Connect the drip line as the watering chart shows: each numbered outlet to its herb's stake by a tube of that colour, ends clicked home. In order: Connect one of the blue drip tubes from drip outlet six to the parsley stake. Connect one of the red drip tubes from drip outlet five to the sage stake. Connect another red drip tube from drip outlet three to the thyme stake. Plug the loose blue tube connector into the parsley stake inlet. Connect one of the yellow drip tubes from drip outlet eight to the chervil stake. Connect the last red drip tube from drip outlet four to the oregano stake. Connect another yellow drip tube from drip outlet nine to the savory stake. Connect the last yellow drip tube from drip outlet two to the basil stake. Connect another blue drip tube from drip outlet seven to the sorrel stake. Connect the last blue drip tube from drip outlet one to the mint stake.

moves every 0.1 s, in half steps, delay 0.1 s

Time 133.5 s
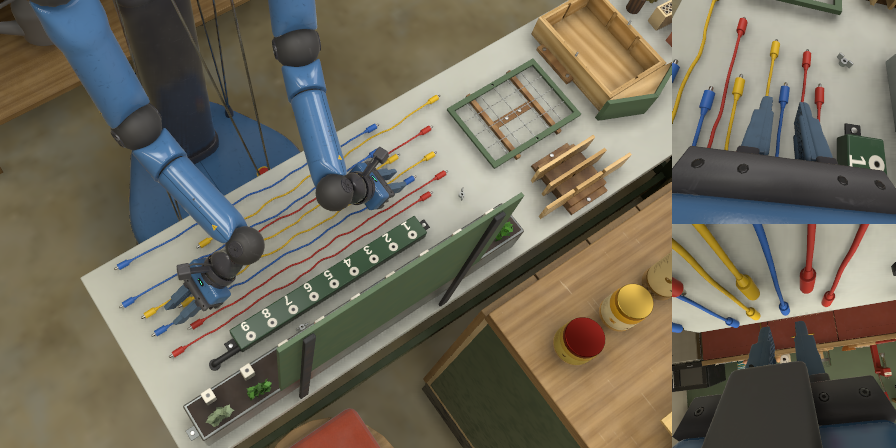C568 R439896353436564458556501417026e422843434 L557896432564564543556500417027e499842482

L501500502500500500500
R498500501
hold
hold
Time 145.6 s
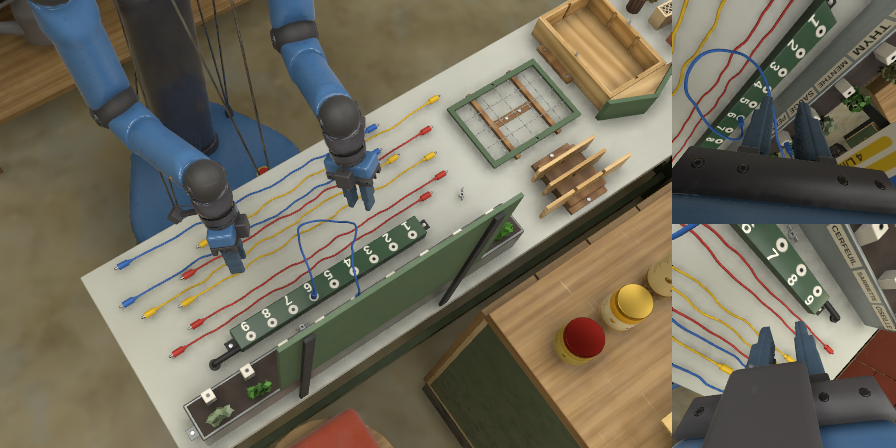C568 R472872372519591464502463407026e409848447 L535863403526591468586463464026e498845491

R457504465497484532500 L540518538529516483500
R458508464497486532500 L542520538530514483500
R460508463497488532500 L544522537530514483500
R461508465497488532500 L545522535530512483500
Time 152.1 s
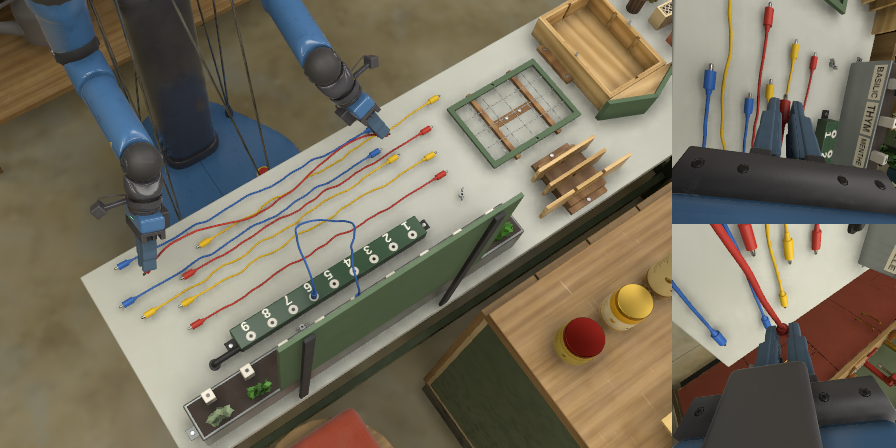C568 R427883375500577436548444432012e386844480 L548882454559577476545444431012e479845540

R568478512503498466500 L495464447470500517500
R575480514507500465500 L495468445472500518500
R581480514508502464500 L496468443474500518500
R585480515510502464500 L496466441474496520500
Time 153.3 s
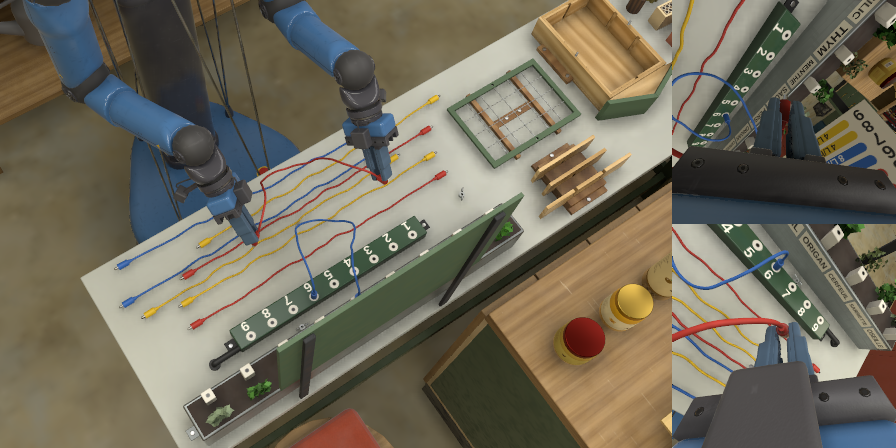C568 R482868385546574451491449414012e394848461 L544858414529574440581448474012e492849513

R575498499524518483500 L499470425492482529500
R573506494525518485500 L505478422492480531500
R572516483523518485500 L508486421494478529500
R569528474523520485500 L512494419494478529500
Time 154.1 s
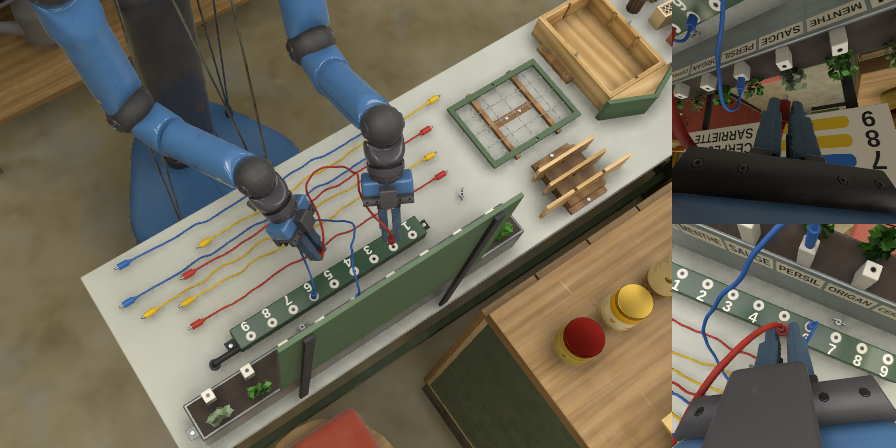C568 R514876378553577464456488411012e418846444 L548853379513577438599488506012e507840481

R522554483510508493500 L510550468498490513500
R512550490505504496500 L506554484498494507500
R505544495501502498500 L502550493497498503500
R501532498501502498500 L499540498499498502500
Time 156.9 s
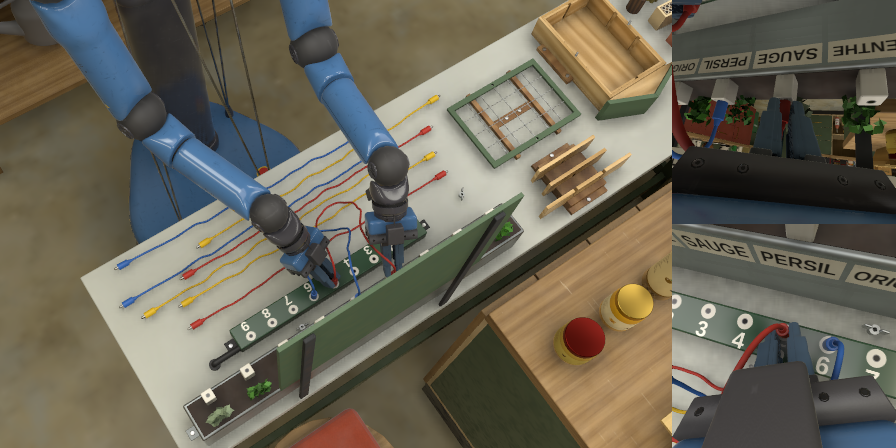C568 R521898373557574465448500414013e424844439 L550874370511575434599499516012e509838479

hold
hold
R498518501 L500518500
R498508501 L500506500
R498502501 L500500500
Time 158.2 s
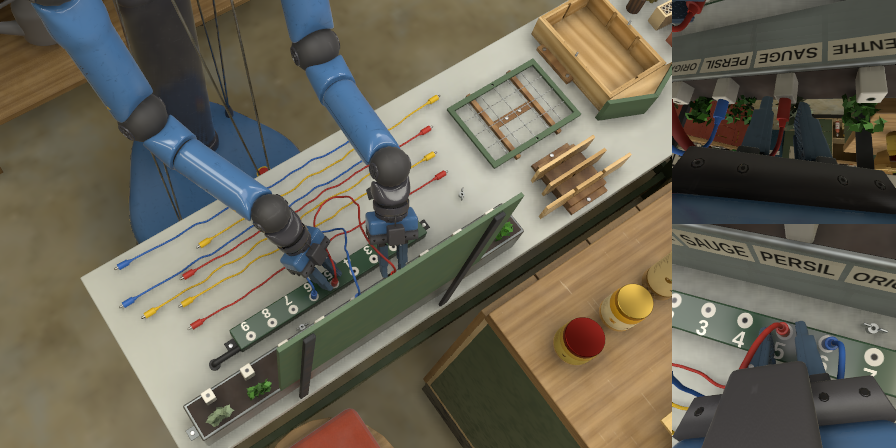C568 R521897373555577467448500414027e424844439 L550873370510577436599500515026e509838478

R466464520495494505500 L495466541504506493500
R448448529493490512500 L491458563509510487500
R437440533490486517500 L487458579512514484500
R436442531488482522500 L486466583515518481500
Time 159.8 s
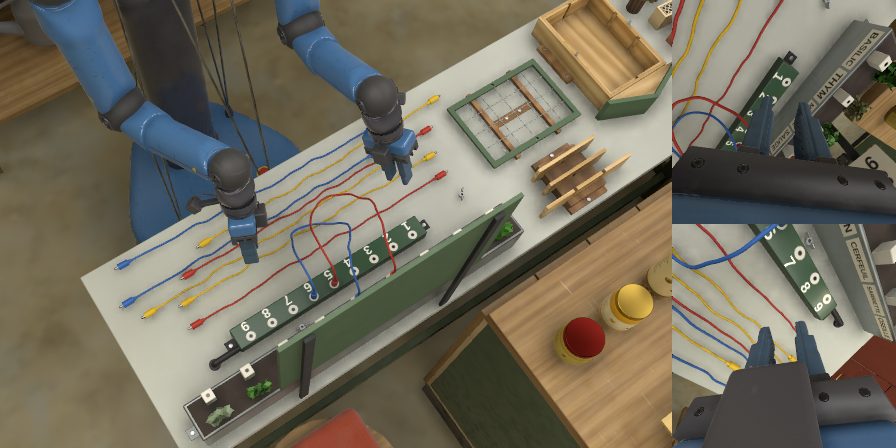C568 R478873377511592463511462408027e413847446 L555865419530592475581461455026e501846496

R458508468497486534500 L535520536530514483500
R460508468497488532500 L535522536531514485500
R460508468497488534500 L535522536531512485500
R458508468499490534500 L535520536531510485500
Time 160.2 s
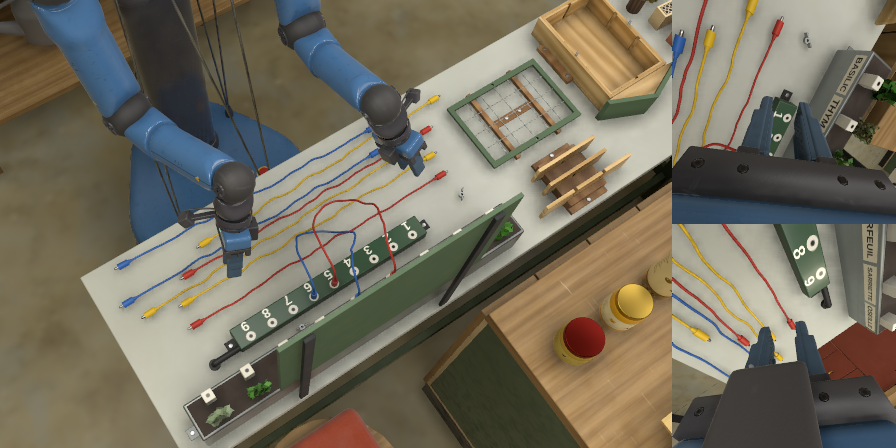C568 R468874370491592461530465411027e416846443 L563869428540591493570465438026e502846496

R460508468499490534500 L535522534533510484500
R462512469498490536500 L532524530534508486500
R467518472498492536500 L529528527532506487500
R474526474500494535500 L526534519532506487500
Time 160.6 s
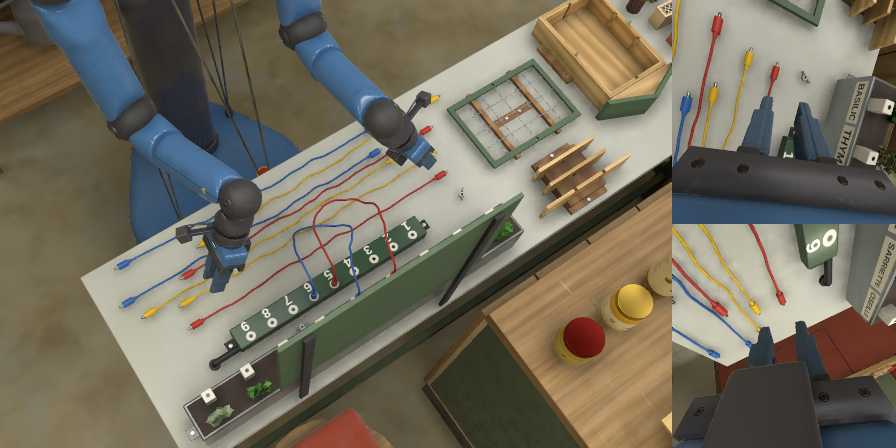C568 R459877363470586459546475415027e419845439 L570874435550586512561475425026e503845495

R481534476500496535500 L522542512534506486500
R495546483500496535500 L515552502534506486500
R505560488502496535500 L507562494534504486500
R512562490501498531500 L502562487530502487500
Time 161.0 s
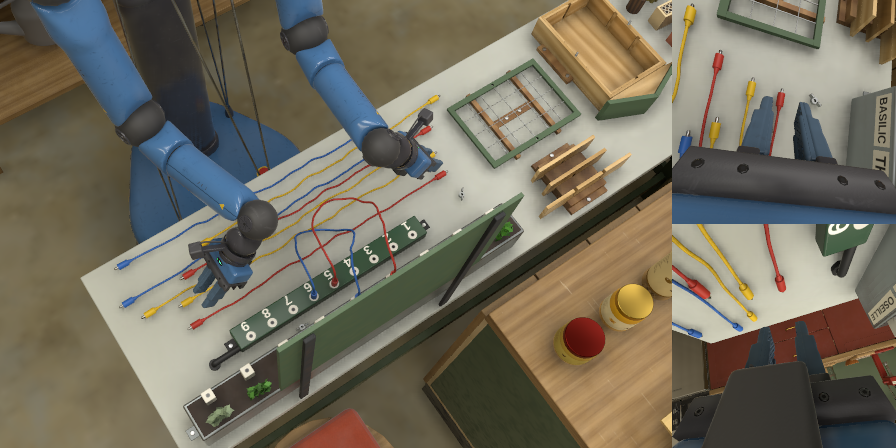C568 R455885358450575457554489417027e425843435 L575884438559575530556489418026e504844491

R513554494501498525500 L500554485523500491500
R508530498500500515500 L500530492513500496500
R502508501 L499508498
hold
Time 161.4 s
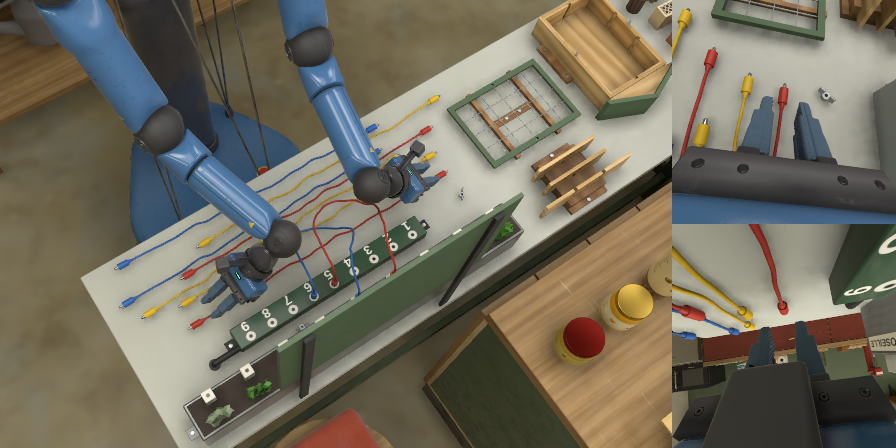C568 R458896356436564457556500417027e434838430 L576895435564564543555500416026e506841482

hold
R498500501
hold
hold
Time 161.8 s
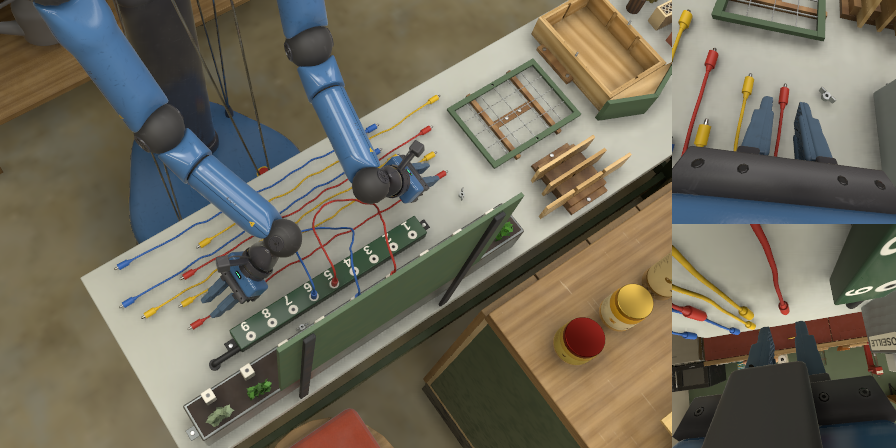C568 R457895356437564457556500417027e434838430 L576895436564564542555500416026e506841482

L500502500
L500502500
hold
hold
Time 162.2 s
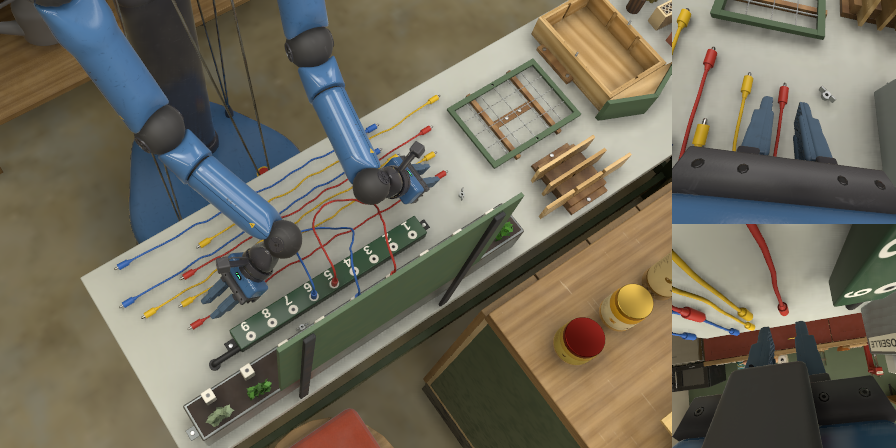C568 R457896356436564457556500417027e434838430 L576896435564564542555500416026e506841482

hold
R482508487 L520508513
R463520473 L541518526
R464534475 L538532524
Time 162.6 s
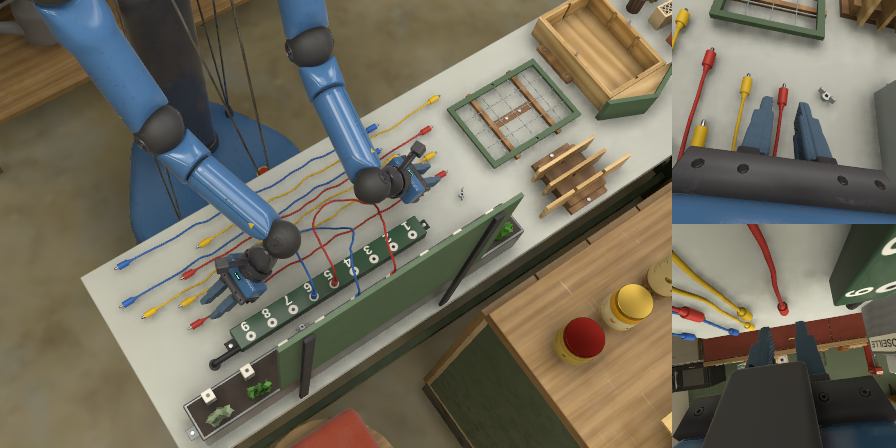C568 R456896355437564457556500417027e433838429 L578896436564564542555500416026e507841482

R476540482 L525540516
R489534491 L513534509
R497520497 L502522501
R500508500 L500512500
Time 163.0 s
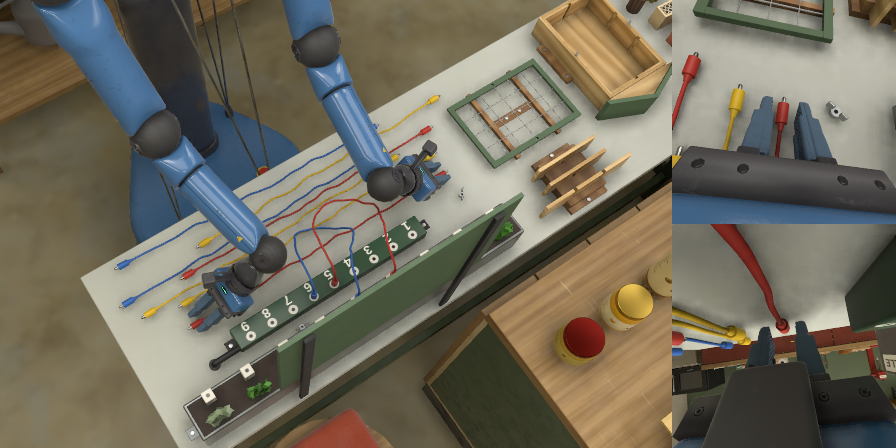C568 R450904351436564457556500417027e433838427 L584904440564564542555501416026e510840481

hold
hold
hold
R499504502502500499474 L500502500500500500474
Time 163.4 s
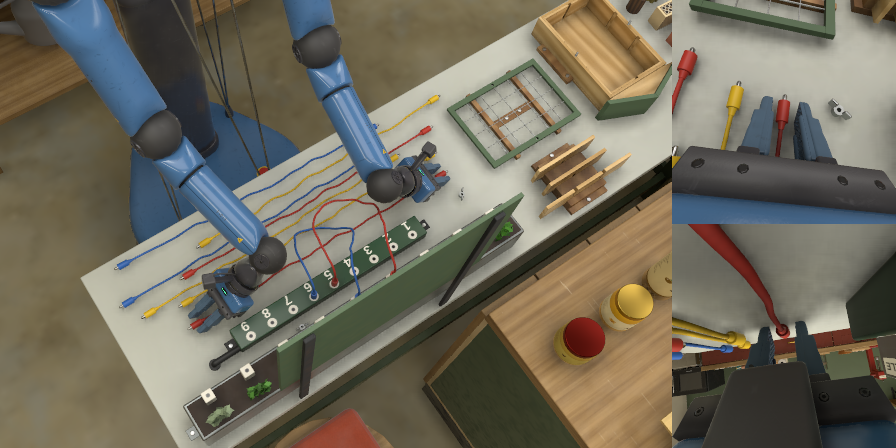C568 R450905351437564457556500417027e433837426 L584905440564564542555500416026e510839481

hold
hold
R500502500
L500502500
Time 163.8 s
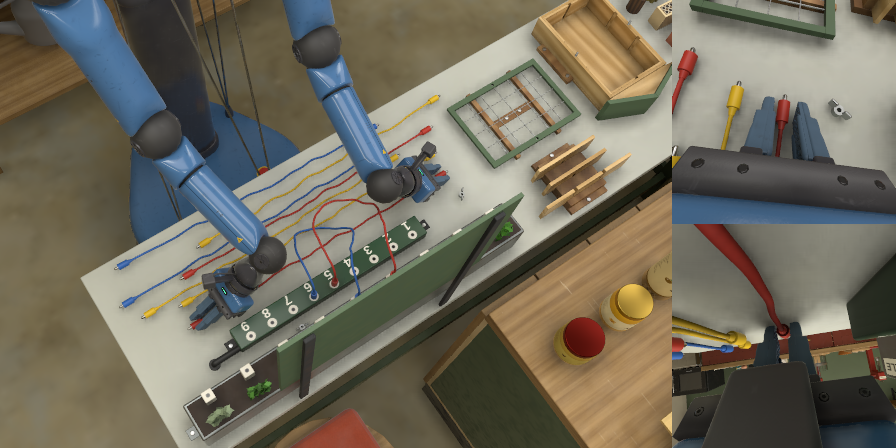C568 R450905351437564457556500417013e433837426 L584905440564564542555500416015e510839481

hold
hold
hold
R497484503495496491500 L497482505492502500500
R493464510491492482500 L491462513484502501500
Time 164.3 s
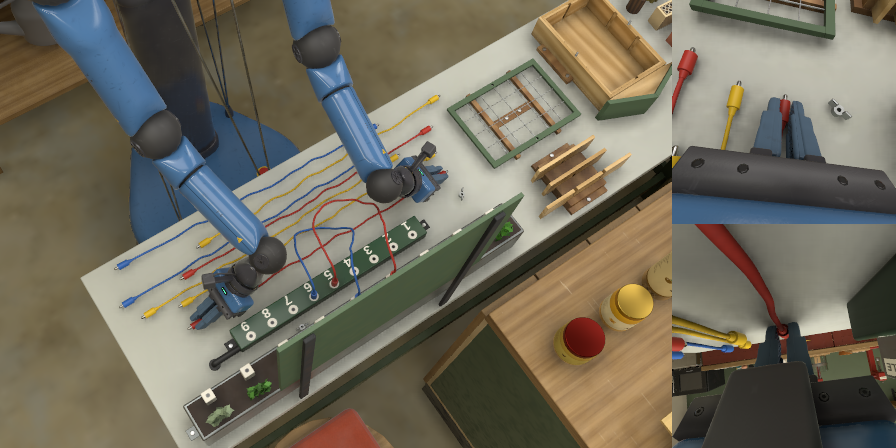C568 R450905351437565458556500417012e433837426 L584905440564564542555500416012e510839481

R475464536490492478500 L475462536480502502500
R457476560490492478500 L459474562482504501500
R449482575489492476500 L449484577481504499500
R445486582489494476500 L445488582481502499500
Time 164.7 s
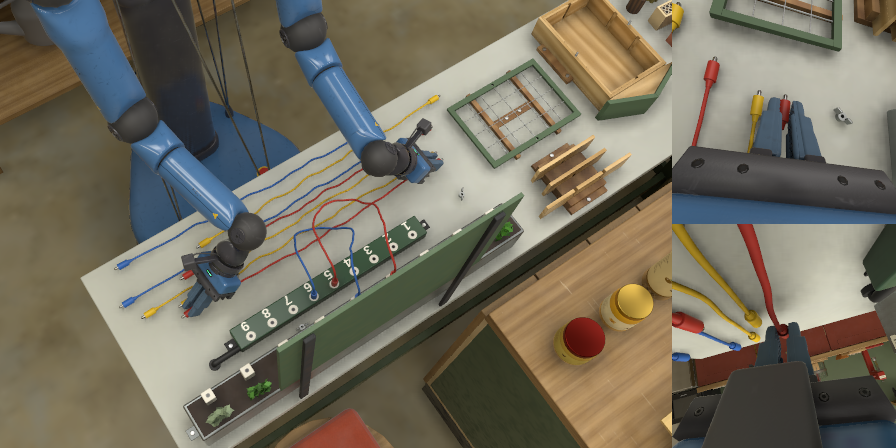C568 R445899358450570450559485421012e416846442 L579899448564570531553489416012e501846498

R447488584491494476500 L444488581482500501500
R454486580492492471500 L446484574480500504500
R475472563491492469500 L457472552478502504500
R498456542493492467500 L472458525478500504500
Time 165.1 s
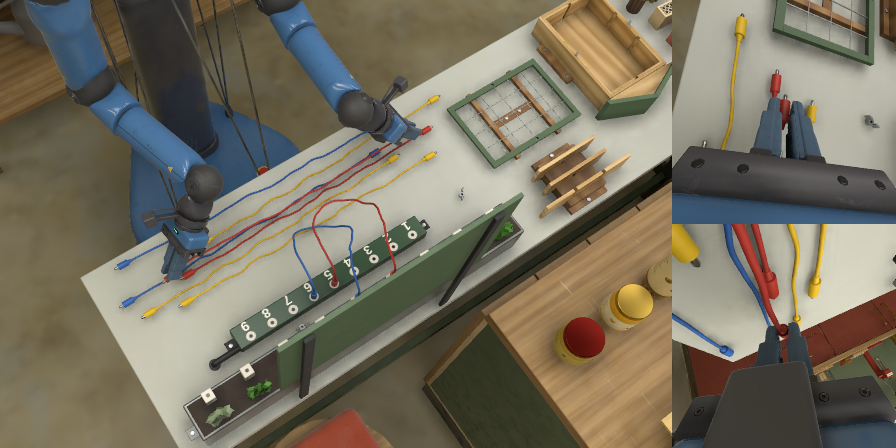C568 R434896376468575442559467426012e393848463 L567895465564575519552477418012e487849522

R522452525494494464500 L487450499474500505500
R537454514496494464500 L499448482469498507500
R547462511497496468500 L508452469467498509500
R551470512499496469500 L511456466467496509500
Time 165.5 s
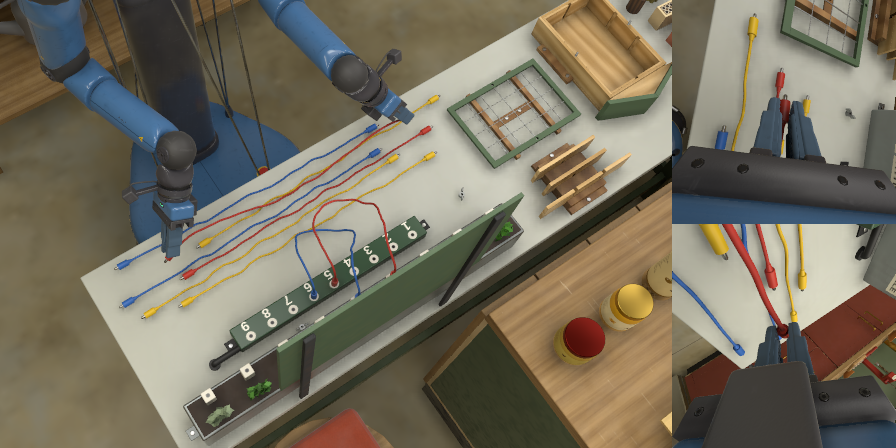C568 R438886383492577437551449431012e382845472 L563885466561580503553462424012e481847529

R556476515502496470500 L512460463468494511500
R563478515502498470500 L514464461468494513500
R573480516503500468500 L514470463470494513500
R582480518507500465500 L515474465474494512500
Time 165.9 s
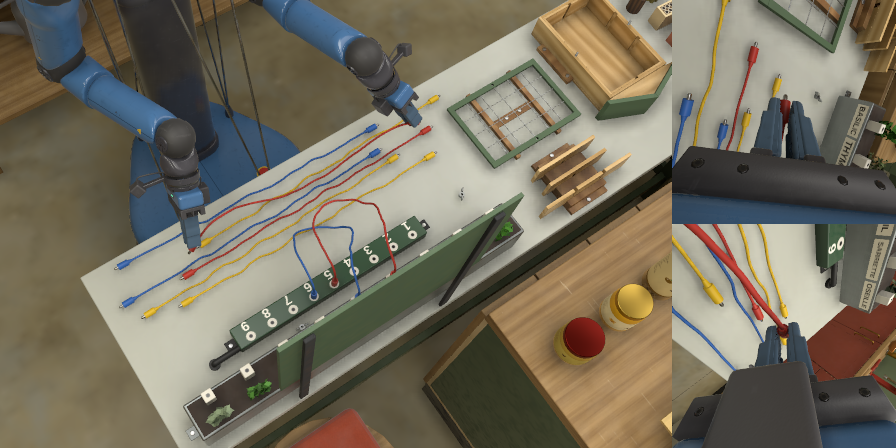C568 R450880387511577437539438432012e381845471 L565876458553583485560450438012e483848525

R591478522508502464500 L513476465479494512500
R596478522511504466500 L513474465479492512500
R598476524515506466500 L515472465477490515500
R601476525518508468500 L515472465477490515500
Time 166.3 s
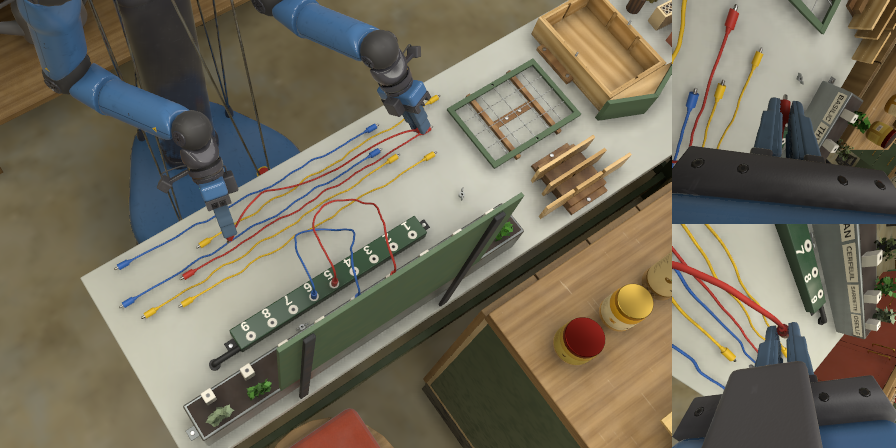C568 R470875391530575441521435427012e385847466 L568870450547584472568445451012e487849519

R603476525518512470500 L514472463480488516500
R605474524521514471500 L514470461482488518500
R598474524520514476500 L514468461480488518500
R588478523519512480500 L515468456479486521500
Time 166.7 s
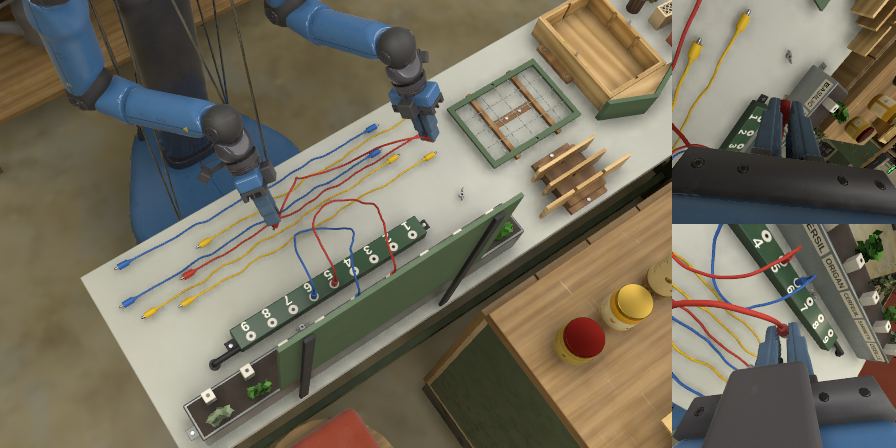C568 R493870397543574448499443418012e398849458 L571863442539584462578448466012e495849512

R578484517518512484500 L517466451479484523500
R570490511519514486500 L518466447482482524500
R566496504519514486500 L518470441482482524500
R566500498518514484500 L521472436481482526500
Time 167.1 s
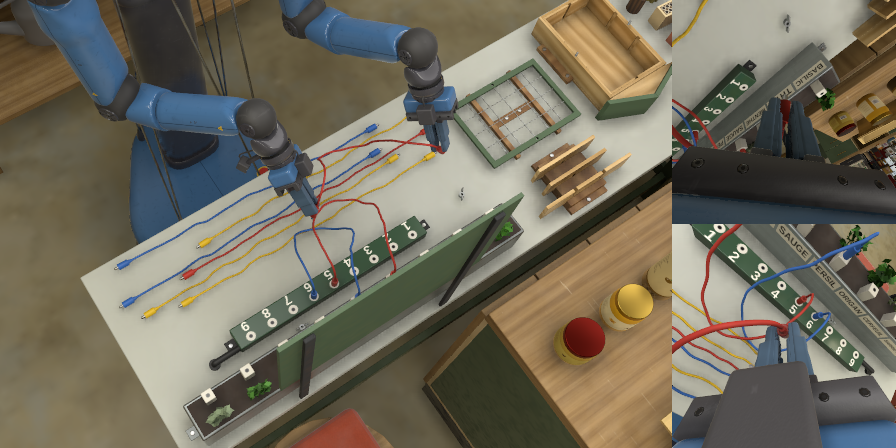C568 R511866400547575454483457411012e412848452 L575856431530583454590459484012e505847503

R568510491520518484500 L521478429481482526500
R568522483523520485500 L522486423482482526500
R566532471525520485500 L522498419482484526500
R563542459524520483500 L523506414484486525500
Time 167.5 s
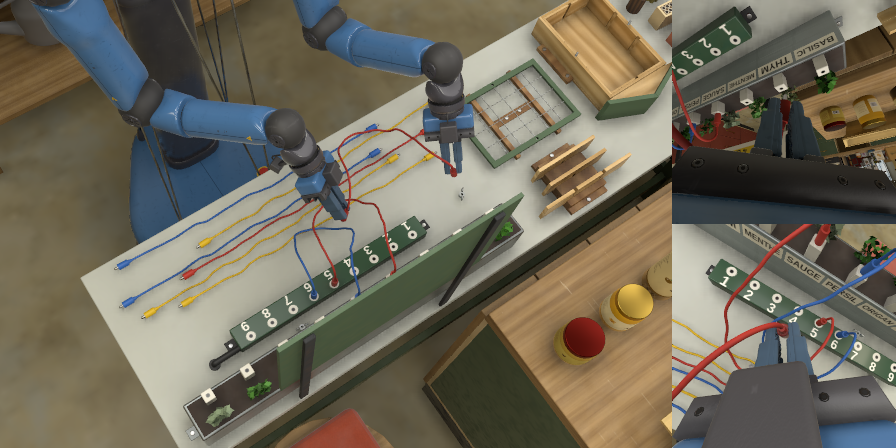C568 R527869398550576460466474409012e424845448 L580852415521581446597477502012e516842494

R557550459523518485500 L521518421485488521500
R546556464519516486500 L516530433488490518500
R532556474514512490500 L510544454491492513500
R517554487507506494500 L505554476493496506500
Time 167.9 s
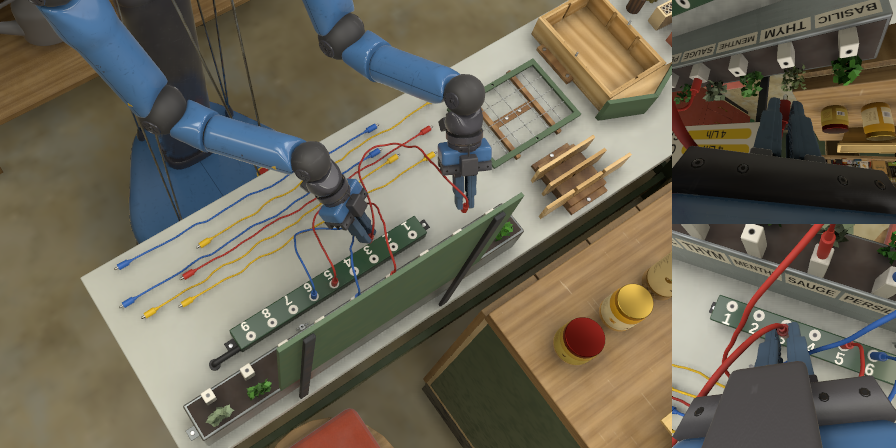C568 R540880390554577466452494413012e435841442 L585856398512578439599495513012e523837485

R509546493503502495500 L503554489495498504500
R503540497503502497500 L501548496
R501526498 L499532498
L500512500500500500500
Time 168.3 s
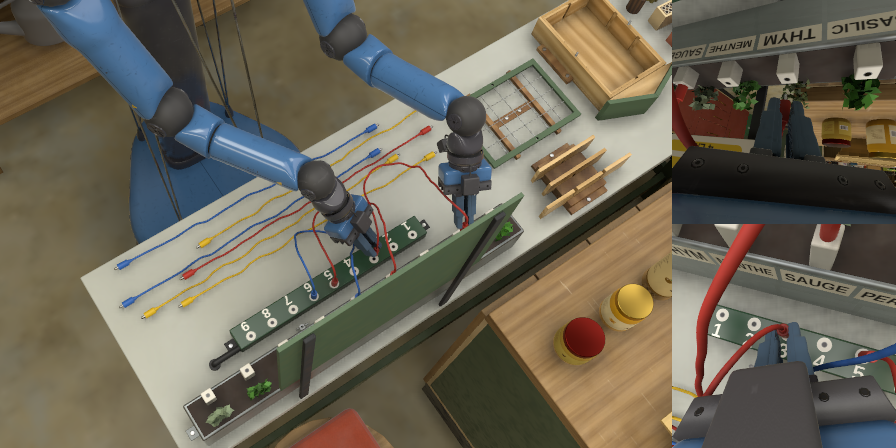C568 R543891388555577467449500414012e437839440 L586867394510577436599500515012e523837485

R498500501
hold
hold
hold
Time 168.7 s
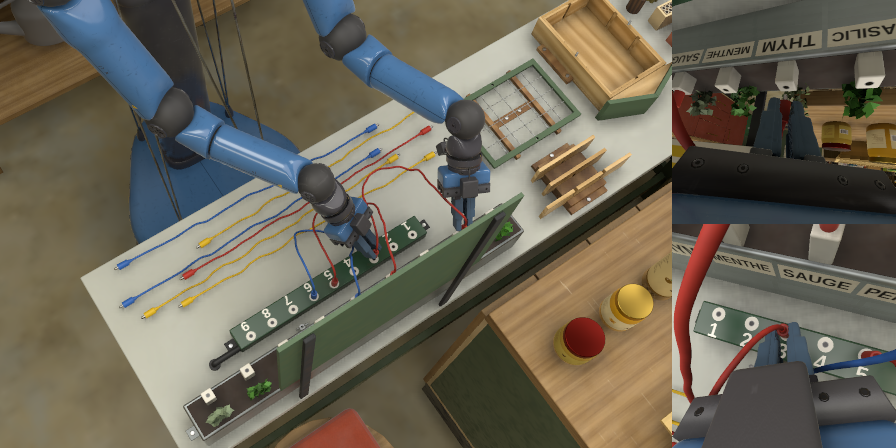C568 R543892387555577467448501414012e438839440 L586869393510577436599500515012e523837485

hold
L498498501
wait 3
R500500500 L500500500
R499506498 L500508500
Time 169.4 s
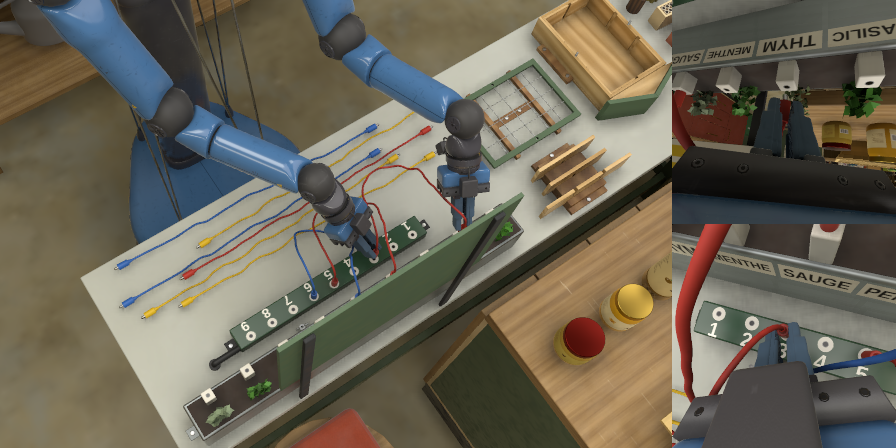C568 R543892388555577467449500414012e438839440 L586869394510577436599500515012e523837485

R499512498 L500514500
R499514498 L500516500
R500514500 L500514500
R500514500 L501514502
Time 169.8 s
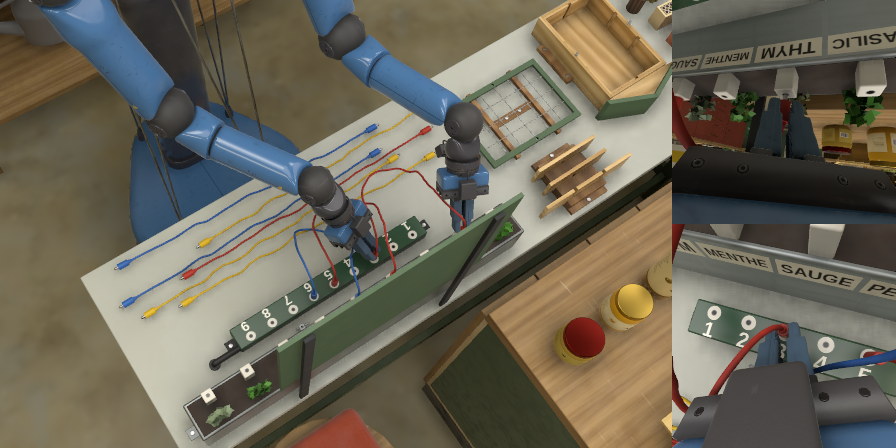C568 R543894387555577467449500414012e438839439 L586871393510577436599500515012e523837485

R500518500 L501520502
R500524500 L500524500
R500528500 L500530500
R500532500 L500534500
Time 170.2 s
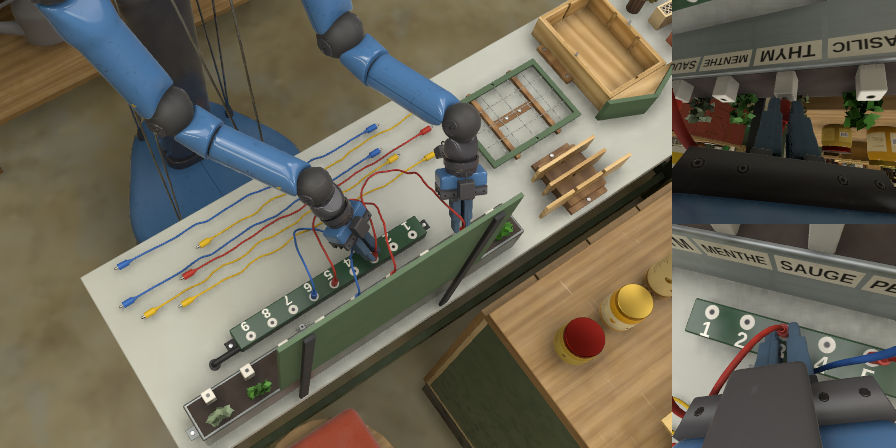C568 R543896387557575466448500414012e438839439 L586873394511575435599499516012e522837486

R500536500 L500536500
R498530501 L500532500
hold
hold
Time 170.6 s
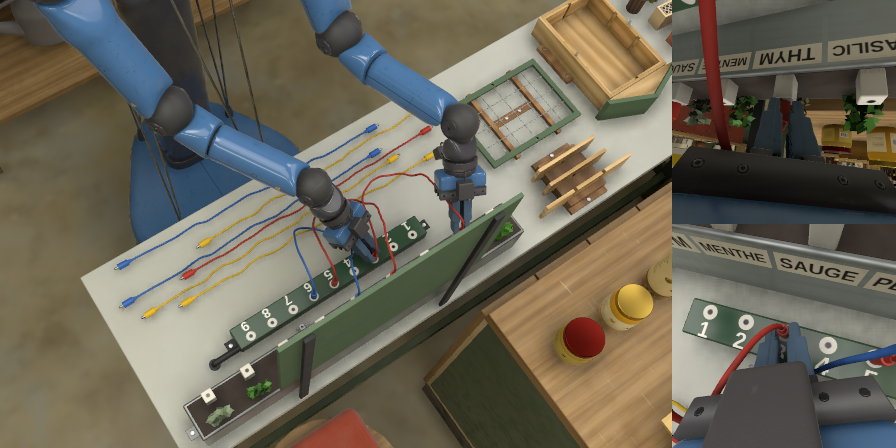C568 R543897387557574466448500414012e439839439 L586874394511574434599499516012e522837486

hold
hold
hold
hold
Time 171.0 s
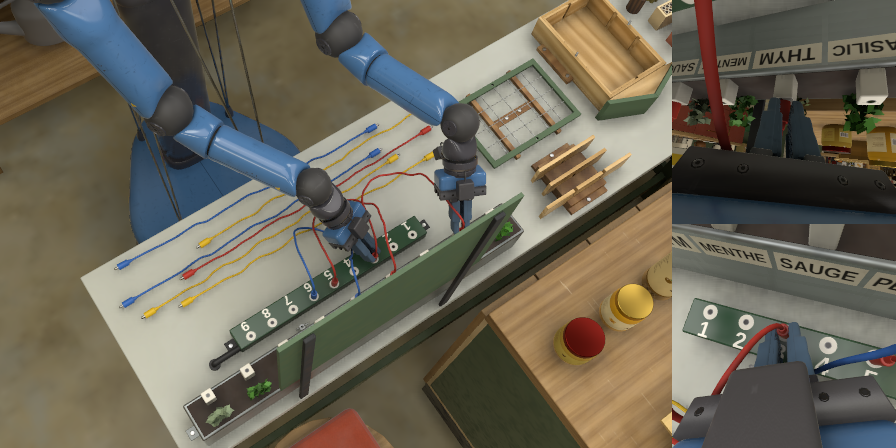C568 R543897387557574466448500414012e438839439 L586874394511574434599499516012e522838486

hold
R498518501 L500518500
R500508500 L500508500
R500502500 L500500500
R500496500501500504514 L500496500504500501514
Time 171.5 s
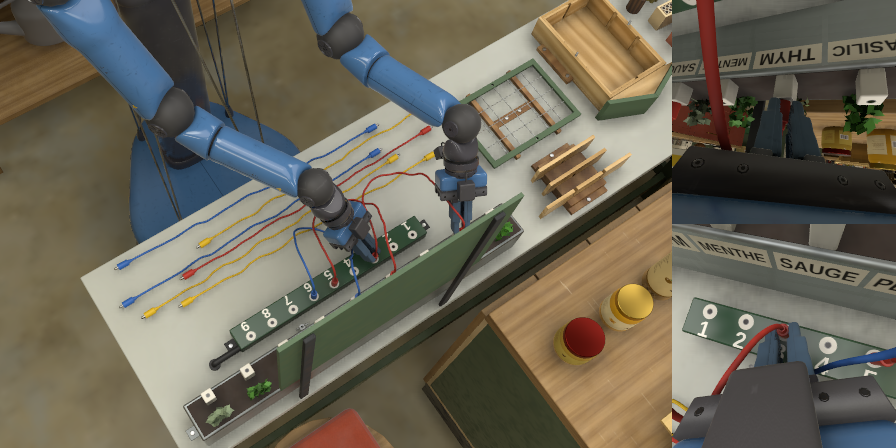C568 R543897387556576467448500414012e438839439 L586874393510576436599500515012e522838486

hold
hold
hold
hold
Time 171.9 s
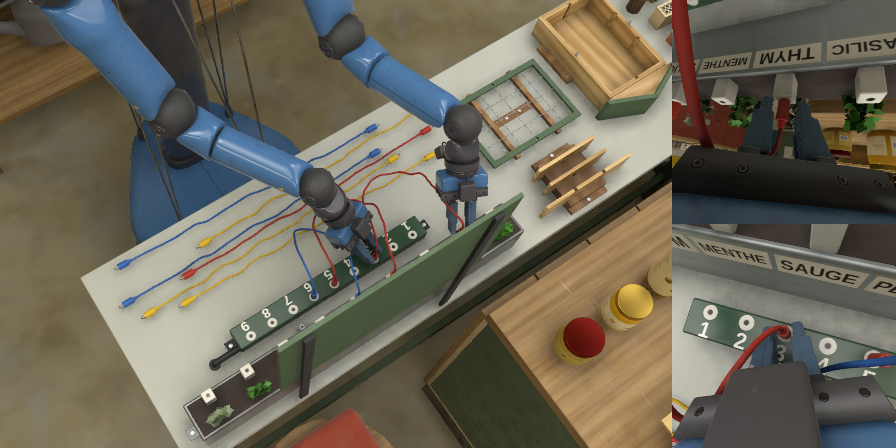C568 R543896387555577467448500414026e439839439 L586873393510577437599500515026e522837485

hold
R496498501 L499498502
R482482509499498502500 L497482520501502498500
R466464520495494505500 L493466541503506495500
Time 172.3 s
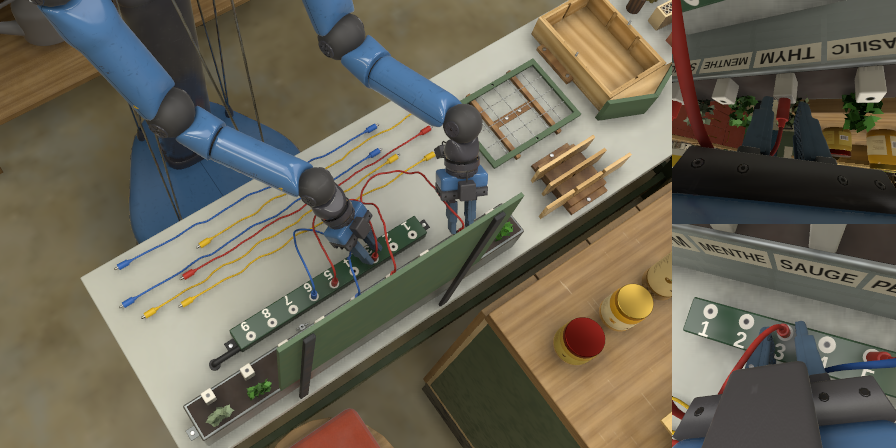C568 R542896387555577467449500414026e438839439 L586872394510577437599499515026e522837486

R450450529493490510500 L489458562507510490500
R438442532490486517500 L488458574512514484500
R436444531488482522500 L488466581515518481500
R439452526486480525500 L488478581519520478500
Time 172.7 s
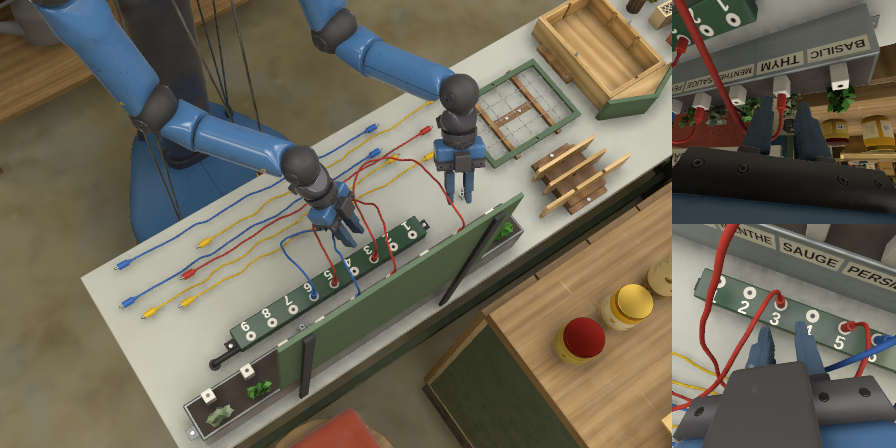C568 R530884394550580467457489410026e429843444 L584863408513580441599489506026e519841491

R443460520489480526500 L490488574521520477500
R446464515489482526500 L490492567521522479500
R448472509491484526500 L490498561524522481500
R451478502492484523500 L490502553524520481500
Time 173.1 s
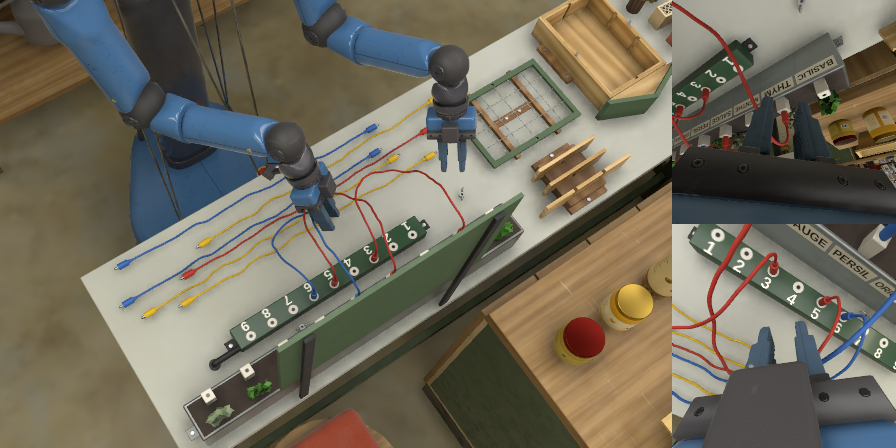C568 R518875398539585466474475407026e423845447 L581861425518586451596473488026e514844497

R451484497494486523500 L490506545526518480500
R452490493494488523500 L490510538526518480500
R455492488493488521500 L490512532526518482500
R456494485495488520500 L490516530527518484500
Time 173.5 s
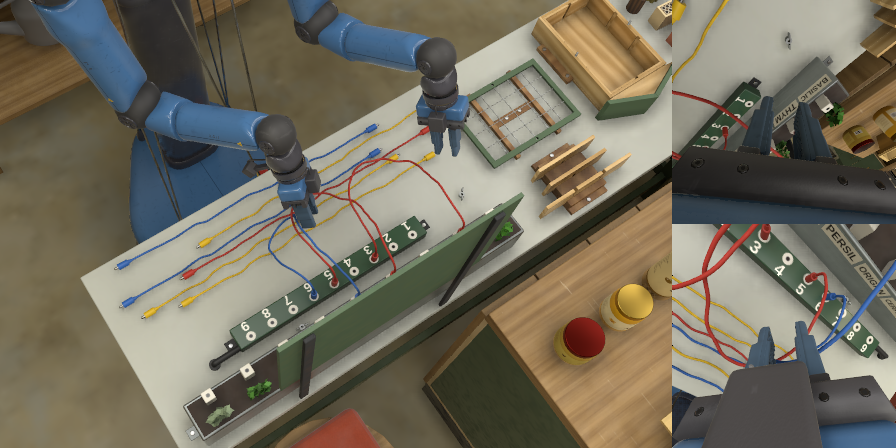C568 R507872397528589465489467406026e421846447 L579862434525590465587464468026e510845500

R458498485497490520500 L491516527529516483500
R458500483495490520500 L491518526529514483500
R455502480495490520500 L491518519527514484500
R454504476497490520500 L492516515523512487500
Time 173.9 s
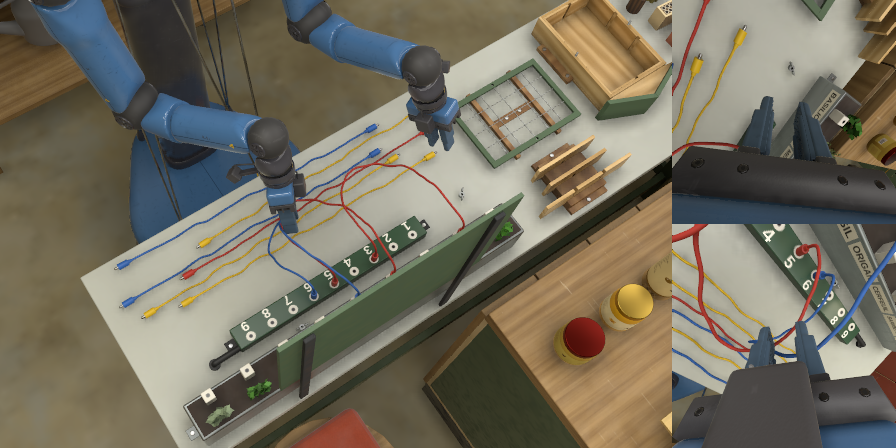C568 R497871393518592464503463407026e420846447 L577866440533592481578462450026e506846501

R444506470497488526500 L495510510516508491500
R431508464494486531500 L497504505
R429510462495486533500 L499502502504502499500
R429508462497486534500 L499502502
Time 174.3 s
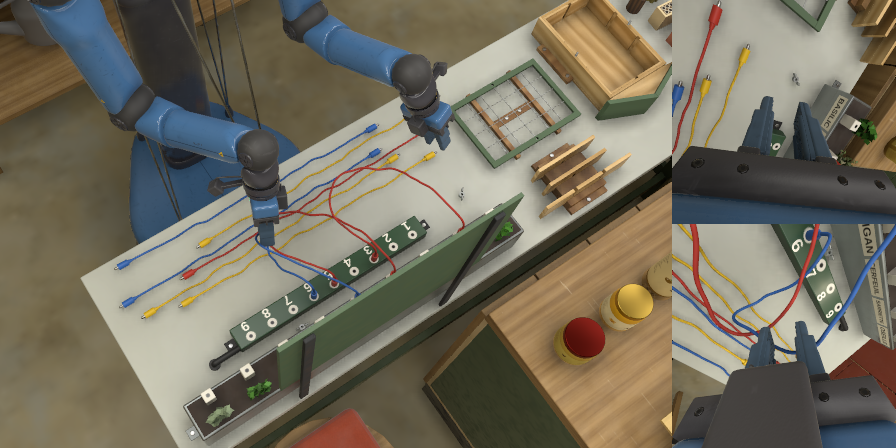C568 R484873386503593462520462409026e418846446 L576868442538592488573463442026e504847502

R428508460497488534500 L499500502502500499500
R428508460497490534500 L499500502504500499500
R427510463500490535500 L498500501503502497500
R427508465500492535500 L497502503503502497500
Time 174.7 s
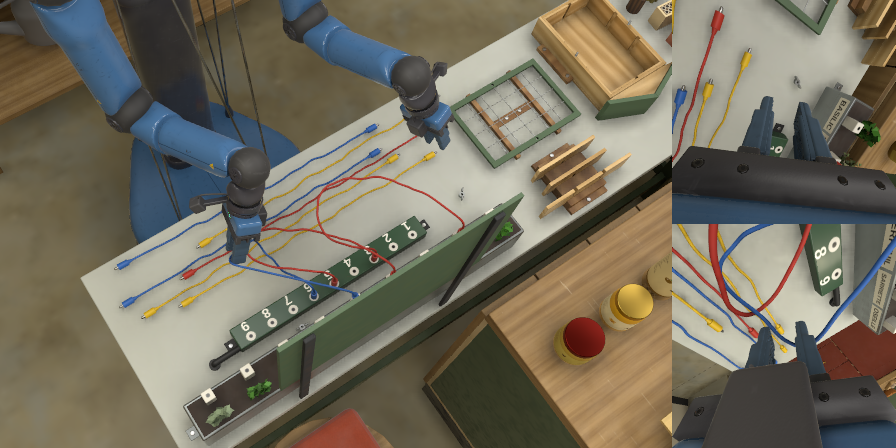C568 R469875377483590460538469413027e417847445 L576868442538592491572464441026e504847502

R438508472498496530500 L494508508513504494500
R451508481498498521500 L489516513524508489500
R466506485499498517500 L488520516529510485500
R473506487501498516500 L490524515531510485500
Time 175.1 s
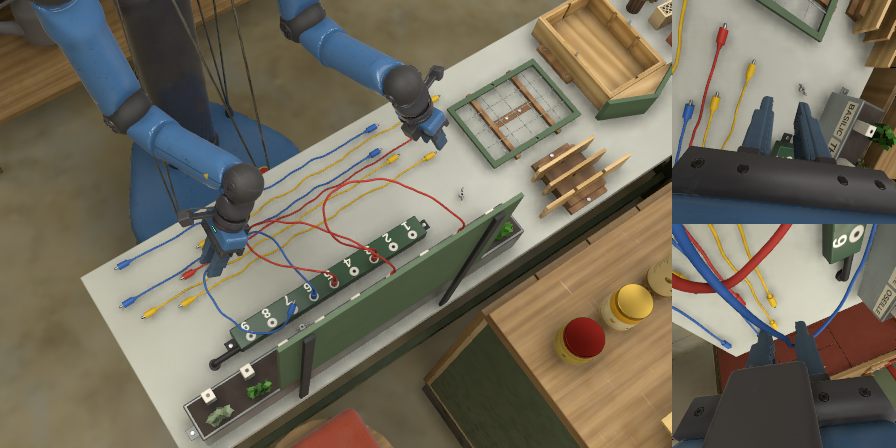C568 R457877371467585459547477415026e416847444 L575871444544590500567468433026e502847502

R480510487501498516500 L492528515532510487500
R482516488499498517500 L492532515532508489500
R485520490499498519500 L491536513534506486500
R485528492500498521500 L490538509534506486500
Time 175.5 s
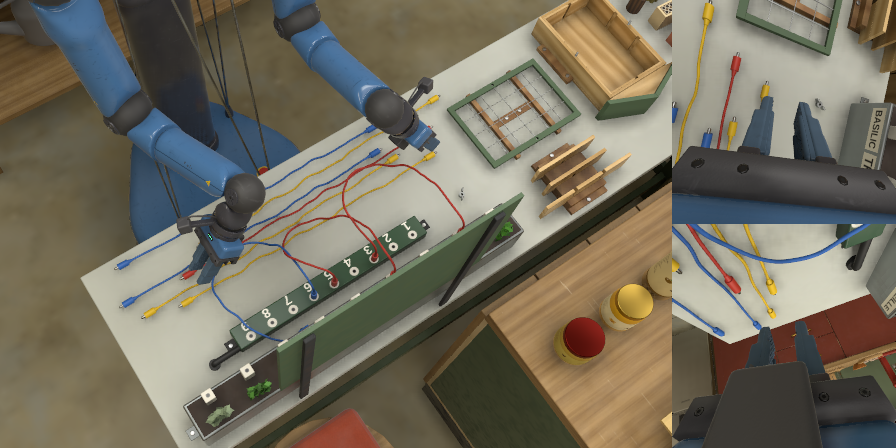C568 R452880369457580458551483416026e416846443 L573878448553583519559480422026e499847502

R491542496501498525500 L488548503534504486500
R498554501502498529500 L489558499532502487500
R505556503500498529500 L493562496528502490500
R507552502501498525500 L495554495525502493500
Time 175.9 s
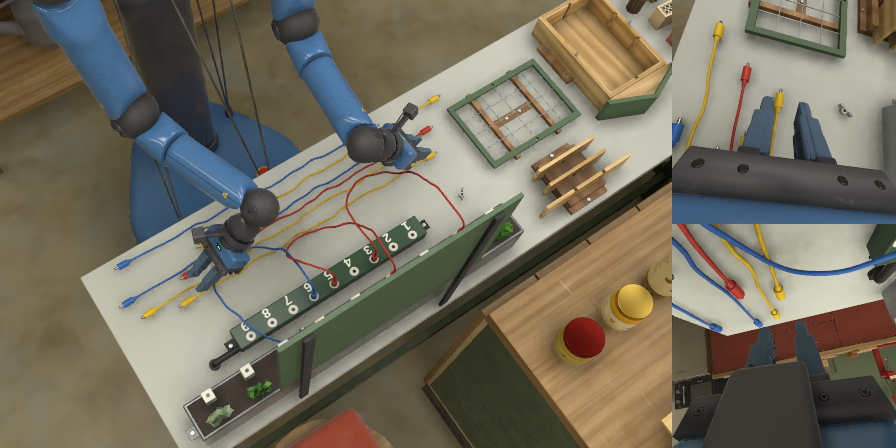C568 R451890368442570458555495416026e420845441 L570889448562569537556494417026e499847499

R507532502 L496532499513500496500
R502508501501500502500
R499498502 L498498501
hold
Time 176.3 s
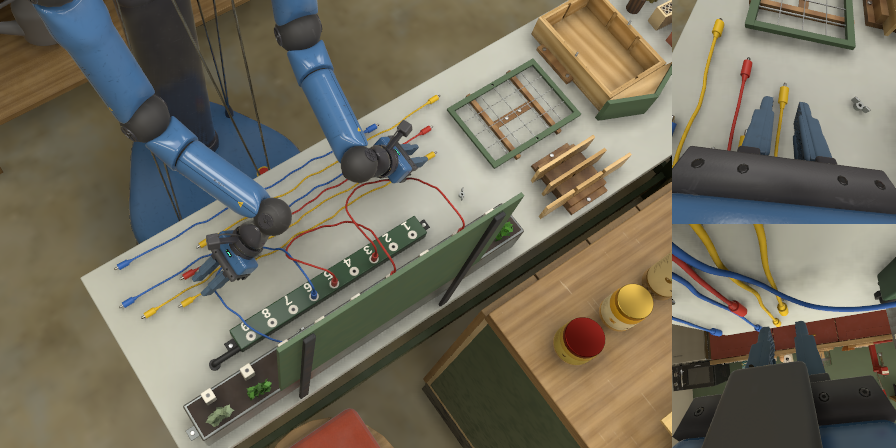C568 R452896368436564458555500417026e425844439 L570895448564564542555500417026e500846495

hold
hold
L502502499
L502502499
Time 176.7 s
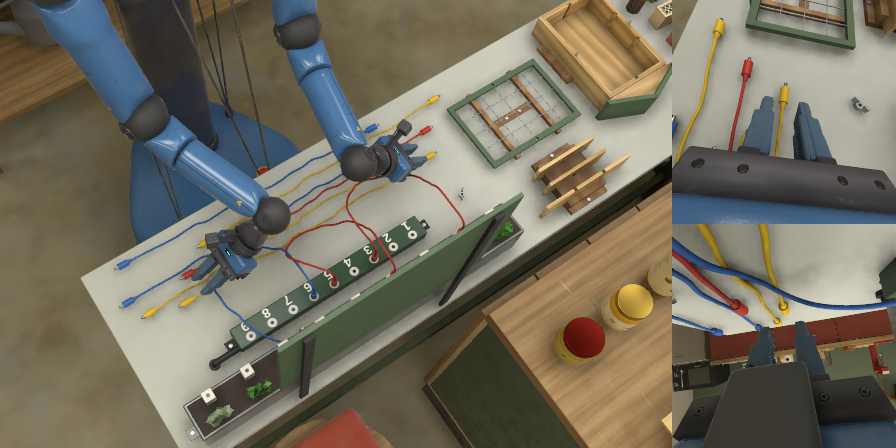C568 R452896368437565458556500417026e425844439 L570895448564564542555500417026e500846495

hold
hold
R490480488506502492492
R484462473512506482500
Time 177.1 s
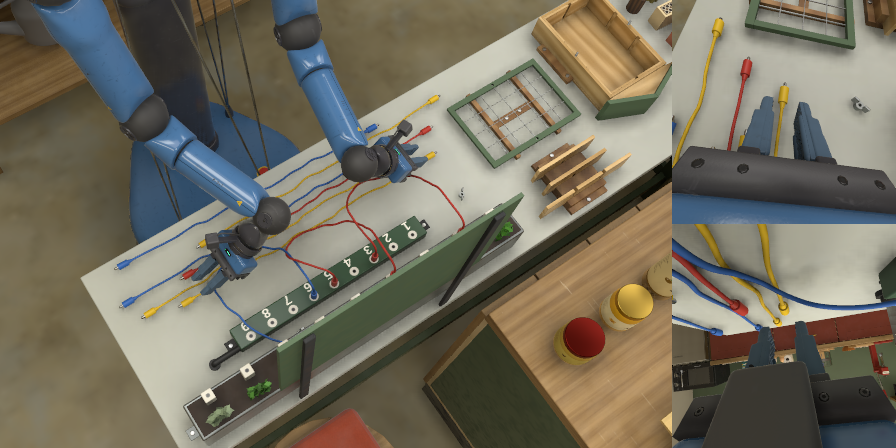C568 R451895368437566458555500417026e425844439 L570896448564564542555500417026e500846495

R488452464514508475500
R497450461516510470500
R506458469516514470500
R514472477513516471500
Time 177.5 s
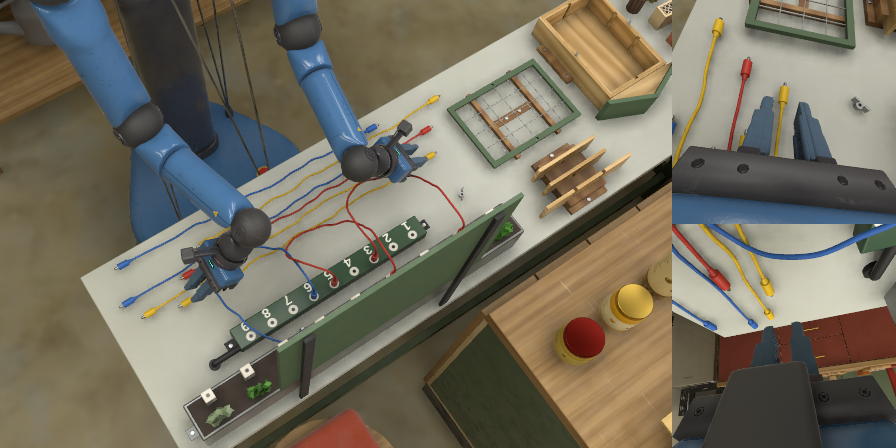C568 R450885360450581471549499413018e423843435 L570895447564564542555500417026e500846495

R520480484510518470500
R525482487510518470500
R529484485510518470500
R531488485512518469500
